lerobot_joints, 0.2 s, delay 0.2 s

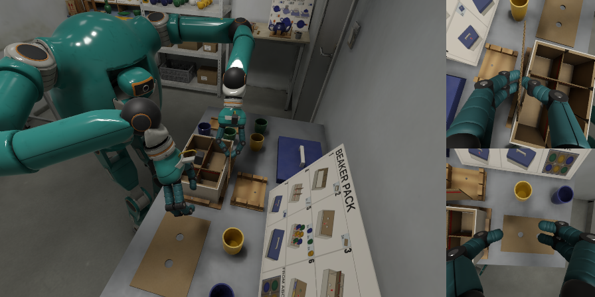R joints 74 62 -50 101 -108 83 -66, 560 -217 184, 37 9 -93, 47 -88 10, 53, tips 0 -36 133, 12 35 134, -12 35 134. L joints 93 51 -83 100 -94 48 -77, 526 20 139, 26 -44 -86, -84 -53 1, 0, tips 0 8 145, 12 -7 146, -12 -7 146. Torso joints 475. Base. Camera 792 -452 645, -39 63 -67, 83 55 3
{"right_j1.pos": 73.9, "right_j2.pos": 62.0, "right_j3.pos": -50.2, "right_j4.pos": 101.3, "right_j5.pos": -108.3, "right_j6.pos": 82.6, "right_j7.pos": -66.1, "right_grip.pos": 42, "right_thumb_x.pos": 0.0, "right_thumb_y.pos": -35.7, "right_thumb_z.pos": 132.7, "right_index_x.pos": 11.5, "right_index_y.pos": 34.6, "right_index_z.pos": 134.2, "right_middle_x.pos": -11.5, "right_middle_y.pos": 34.6, "right_middle_z.pos": 134.5, "left_j1.pos": 93.2, "left_j2.pos": 51.4, "left_j3.pos": -83.1, "left_j4.pos": 99.7, "left_j5.pos": -94.4, "left_j6.pos": 48.2, "left_j7.pos": -77.0, "left_grip.pos": 0, "left_thumb_x.pos": 0.0, "left_thumb_y.pos": 8.0, "left_thumb_z.pos": 144.9, "left_index_x.pos": 11.5, "left_index_y.pos": -7.2, "left_index_z.pos": 146.4, "left_middle_x.pos": -11.5, "left_middle_y.pos": -7.2, "left_middle_z.pos": 146.1, "t1.pos": 474.5, "forward.pos": 0.0, "left.pos": 0.0, "turn_left.pos": 0.0}

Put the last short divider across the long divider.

{"right_j1.pos": 73.9, "right_j2.pos": 62.0, "right_j3.pos": -50.2, "right_j4.pos": 101.3, "right_j5.pos": -108.3, "right_j6.pos": 82.6, "right_j7.pos": -66.1, "right_grip.pos": 42, "right_thumb_x.pos": 0.0, "right_thumb_y.pos": -36.2, "right_thumb_z.pos": 132.1, "right_index_x.pos": 11.5, "right_index_y.pos": 34.2, "right_index_z.pos": 133.8, "right_middle_x.pos": -11.5, "right_middle_y.pos": 34.6, "right_middle_z.pos": 134.5, "left_j1.pos": 98.9, "left_j2.pos": 49.5, "left_j3.pos": -84.8, "left_j4.pos": 107.1, "left_j5.pos": -103.4, "left_j6.pos": 57.7, "left_j7.pos": -46.8, "left_grip.pos": 0, "left_thumb_x.pos": 0.0, "left_thumb_y.pos": -1.4, "left_thumb_z.pos": 140.7, "left_index_x.pos": 11.5, "left_index_y.pos": 0.4, "left_index_z.pos": 142.6, "left_middle_x.pos": -11.5, "left_middle_y.pos": 0.7, "left_middle_z.pos": 142.8, "t1.pos": 474.6, "forward.pos": 0.0, "left.pos": 0.0, "turn_left.pos": 0.0}
